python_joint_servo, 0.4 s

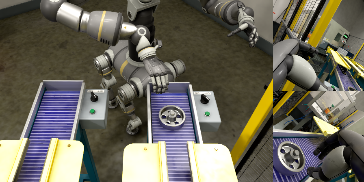R joints 106 76 -108 127 19 -58 79, 593 -307 117, 34 -13 -93, 94 -3 34, 24, tips 13 21 104, 18 58 105, 3 58 105, -11 58 102, -23 59 92. L joints 23 30 -8 115 88 -36 23, 583 106 163, 11 -98 -19, -96 -6 -28, 81, tips 13 10 103, 18 -89 104, 3 -89 105, -11 -90 102, -24 -88 86. Torso joints 214. Camera 1050 -711 770, -56 37 -74, 55 83 0
right.servo_j([1.850, 1.328, -1.886, 2.225, 0.325, -1.020, 1.383])
right.gripper.move(0.024)
right.move_thumb(0.013, 0.021, 0.104)
right.move_index(0.018, 0.058, 0.105)
right.move_middle(0.003, 0.058, 0.105)
right.move_ring(-0.011, 0.058, 0.102)
right.move_little(-0.023, 0.059, 0.092)
left.servo_j([0.396, 0.528, -0.132, 2.005, 1.529, -0.622, 0.404])
left.gripper.move(0.081)
left.move_thumb(0.013, 0.010, 0.103)
left.move_index(0.018, -0.089, 0.104)
left.move_middle(0.003, -0.089, 0.105)
left.move_ring(-0.011, -0.090, 0.102)
left.move_little(-0.024, -0.088, 0.086)
torso.move(0.214)

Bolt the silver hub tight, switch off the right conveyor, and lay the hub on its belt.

right.servo_j([1.720, 1.107, -1.866, 2.138, 0.189, -1.306, 1.678])
right.gripper.move(0.025)
right.move_thumb(0.014, 0.021, 0.104)
right.move_index(0.017, 0.058, 0.105)
right.move_ring(-0.011, 0.057, 0.102)
left.servo_j([0.395, 0.528, -0.132, 2.006, 1.529, -0.621, 0.405])
